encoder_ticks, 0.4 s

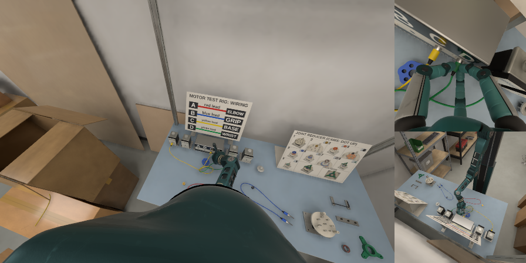R joints 14 14 58 54 -66 38, 554 -7 54, 57 4 -82, 7 -100 1, 4, tips 0 -19 151, 5 3 153, -5 3 152. Torso joints 826. Base. Camera 101 20 931, 57 17 -81, 29 -96 0
2206,2213,2703,2666,1294,2480,4,0,-19,151,5,3,153,-5,3,152,826,0,0,2048

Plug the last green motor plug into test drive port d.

2206,2210,2706,2667,1292,2478,12,0,-30,147,5,3,151,-6,3,151,826,0,0,2048
